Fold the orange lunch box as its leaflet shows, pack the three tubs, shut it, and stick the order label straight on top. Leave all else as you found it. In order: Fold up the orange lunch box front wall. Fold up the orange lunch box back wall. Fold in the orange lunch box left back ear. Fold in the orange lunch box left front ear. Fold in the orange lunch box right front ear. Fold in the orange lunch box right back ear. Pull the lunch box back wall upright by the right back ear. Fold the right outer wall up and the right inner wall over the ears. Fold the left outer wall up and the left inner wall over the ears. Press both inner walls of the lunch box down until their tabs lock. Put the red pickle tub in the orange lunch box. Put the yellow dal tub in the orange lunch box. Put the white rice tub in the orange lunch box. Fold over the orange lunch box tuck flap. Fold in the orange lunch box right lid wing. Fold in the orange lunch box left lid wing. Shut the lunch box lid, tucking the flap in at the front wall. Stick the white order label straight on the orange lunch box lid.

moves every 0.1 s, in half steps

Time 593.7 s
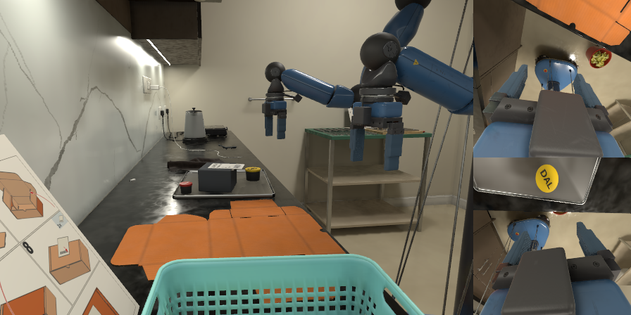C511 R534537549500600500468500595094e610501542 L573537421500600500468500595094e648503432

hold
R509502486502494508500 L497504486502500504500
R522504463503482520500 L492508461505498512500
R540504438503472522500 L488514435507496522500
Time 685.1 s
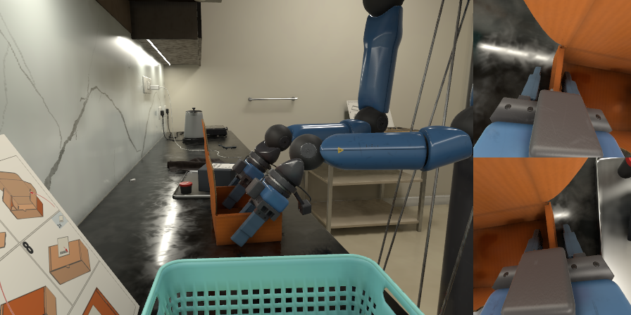C511 R490572464436576491485498599044e602520498 L498572410434575492487499599044e614517401

R494484498
hold
hold
R498502500
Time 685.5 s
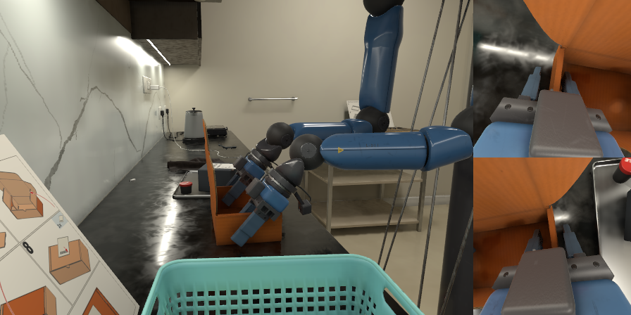C511 R490570464433574492486498599044e603520499 L498572410434575492487499599044e614517401

L496512498498500502480
L494504502
L492494506496502502467
L492494506
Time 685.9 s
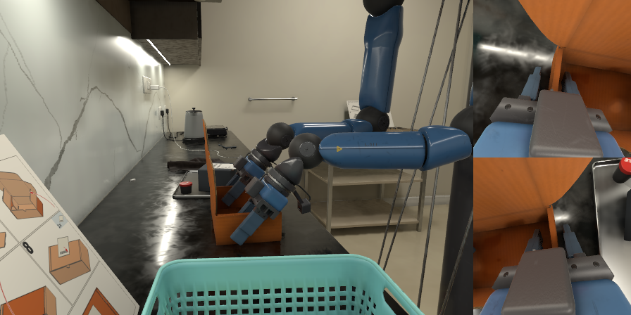C511 R490570464433574492486498599044e603520499 L497571410434575491487501599044e613517402

hold
hold
hold
hold
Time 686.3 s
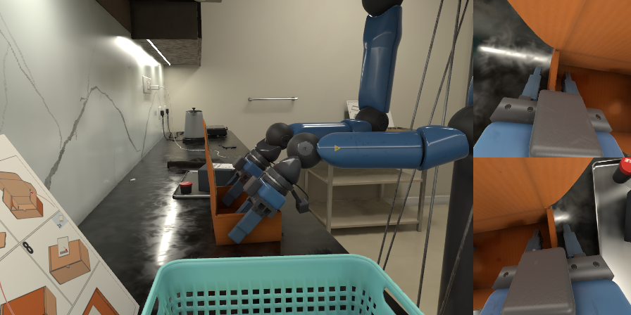C511 R490570464433574492486498599044e603520499 L496571411434574491488501599036e613517402

hold
hold
hold
hold
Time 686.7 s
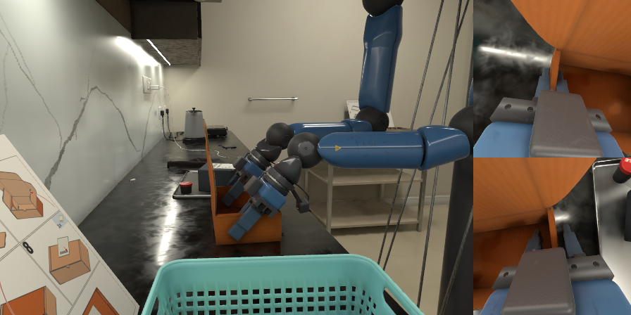C511 R490570464433574492486498599044e603520499 L496571411434574491488501599014e613517402

L500502500
L500512500
L500524500
L502534500
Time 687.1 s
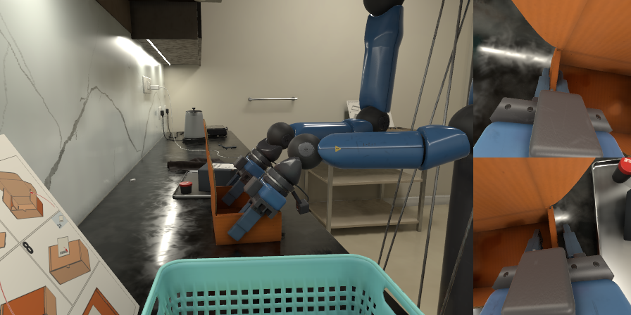C511 R490570464433574492486498599044e603520499 L496571411433574491487501599014e613516402

L502540500
L502540500
L502536498498500502500
hold
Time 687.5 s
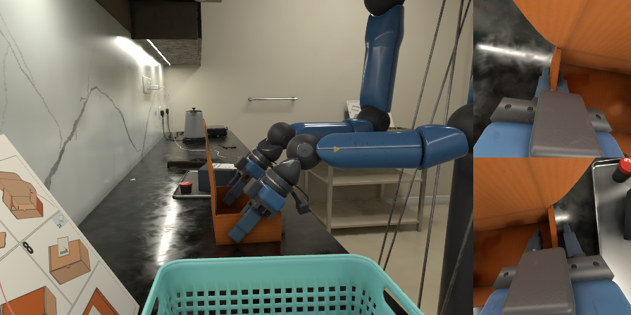C511 R490570464433574492486498599044e603520499 L497572411435575491487501599014e612516402

hold
hold
L500524498
L500514498498500504530
L500512500
